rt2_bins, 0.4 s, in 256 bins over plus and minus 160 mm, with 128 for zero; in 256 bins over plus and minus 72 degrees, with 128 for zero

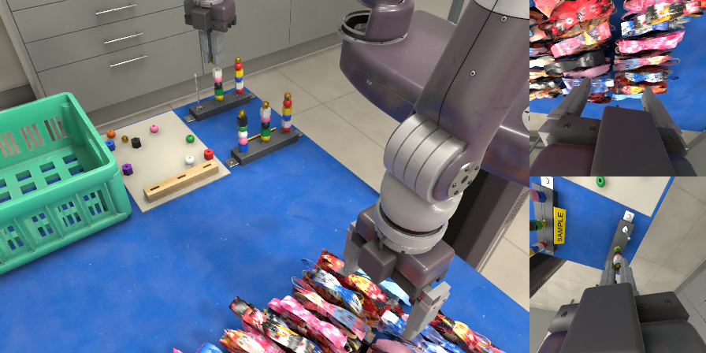R 272 -436 137, 1 0 -100, 53 -85 1, 13. L 372 179 107, 0 0 -100, 0 -100 0, 94. Base. Camera 650 329 566, -41 -61 -68, -83 56 0

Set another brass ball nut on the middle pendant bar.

0 124 125 125 129 128 133 255 128 128 128 128 128 128 0 128 128 128
